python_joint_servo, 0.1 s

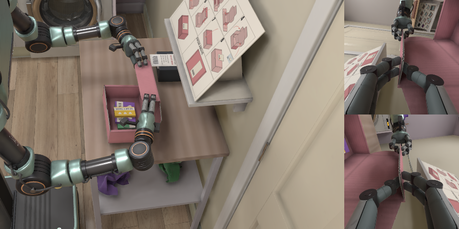R joints 11 5 91 90 -75 -73, 539 -39 1010, 26 96 -2, 6 0 100, 0, tips 0 -7 145, 12 6 146, -12 8 147. L joints 12 20 86 107 -77 -78, 540 137 1009, 26 -97 -1, -6 -1 -100, 0, tips 0 6 145, 12 -7 146, -12 -9 146. Torso joints 734. Base. Camera 344 -886 1967, 21 61 -76, 97 -20 10
right.servo_j([0.195, 0.081, 1.594, 1.577, -1.313, -1.283])
right.gripper.move(0.000)
right.move_thumb(0.000, -0.007, 0.145)
right.move_index(0.012, 0.006, 0.146)
right.move_middle(-0.012, 0.008, 0.147)
left.servo_j([0.212, 0.342, 1.501, 1.864, -1.339, -1.359])
left.gripper.move(0.000)
left.move_thumb(0.000, 0.006, 0.145)
left.move_index(0.012, -0.007, 0.146)
left.move_middle(-0.012, -0.009, 0.146)
torso.move(0.734)
base.move(0.000, 0.000, 0.000)

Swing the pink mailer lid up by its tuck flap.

right.servo_j([0.216, 0.086, 1.641, 1.505, -1.347, -0.941])
right.move_thumb(0.000, 0.012, 0.135)
right.move_index(0.012, -0.009, 0.138)
right.move_middle(-0.012, -0.011, 0.138)
left.servo_j([0.226, 0.363, 1.558, 1.795, -1.354, -1.017])
left.move_thumb(0.000, -0.011, 0.135)
left.move_index(0.012, 0.009, 0.138)
left.move_middle(-0.012, 0.008, 0.138)
